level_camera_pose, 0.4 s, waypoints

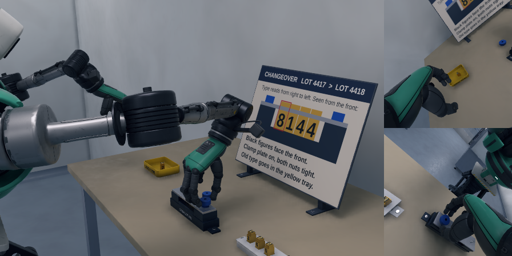R 15 442 981, 0 100 3, -85 2 -53, 30, tips 15 24 124, 23 69 125, 7 70 125, -10 40 66, -22 39 60. L -227 346 1291, 0 100 -1, -87 0 -49, 51, tips 15 -14 124, 23 -80 126, 6 -79 125, -10 -40 66, -21 -39 59. Base. Camera 511, -1 27 96, 100 4 0
R504610495500600503415502447030t500500500i500500500m500500500r500500500l500500500 L443587573500600499413500451051t500500500i500500500m500500500r500500500l500500500 B500500500

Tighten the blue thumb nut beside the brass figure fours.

R504610495501600501427501431030 L443587573500600500413500450051i501500500m501500500l500500499
